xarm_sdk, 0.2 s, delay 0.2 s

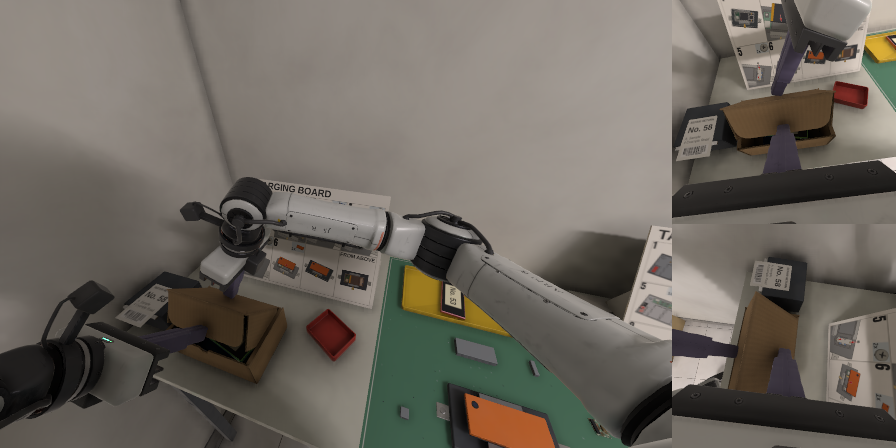R 525 93 984, 24 33 -91, 81 -59 0, 0. L 445 148 979, 54 -39 -74, -59 -81 -1, 0. Base. Head -18 35. Camera 153 -28 1382, 78 -25 -57, -31 -95 0
right.set_servo_cartesian([525.2, 92.8, 984.1, 180.0, -24.4, 54.2])
right.set_gripper_position(0)
left.set_servo_cartesian([444.8, 148.2, 978.8, -179.5, -42.0, -36.2])
left.set_gripper_position(0)
base.move(0.0, 0.0, 0.0)
head.move(-17.9, 34.9)

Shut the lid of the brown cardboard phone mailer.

right.set_servo_cartesian([519.9, 97.4, 973.5, 180.2, -24.2, 54.3])
left.set_servo_cartesian([448.2, 145.4, 962.3, -179.7, -42.1, -36.1])
head.move(-17.8, 35.0)
